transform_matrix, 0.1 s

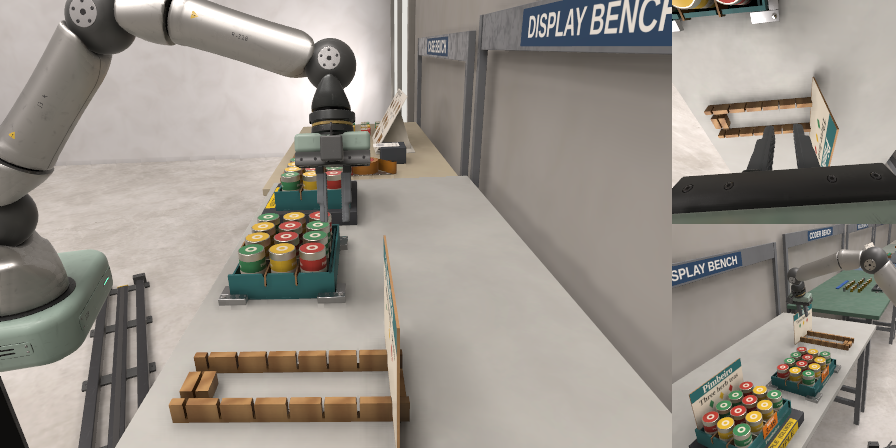R 591 -205 213, -9 -31 -95, 97 -25 0, 22. Base. Camera 467 -835 449, 18 91 -36, 98 -21 -5
matrix: 0.236 0.968 -0.087 0.591 0.915 -0.252 -0.315 -0.205 -0.326 -0.005 -0.945 0.213; gripper: 0.022
base: 0.000 0.000 0.000

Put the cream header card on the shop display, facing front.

matrix: 0.232 0.968 -0.097 0.615 0.894 -0.252 -0.371 -0.252 -0.383 -0.001 -0.924 0.220
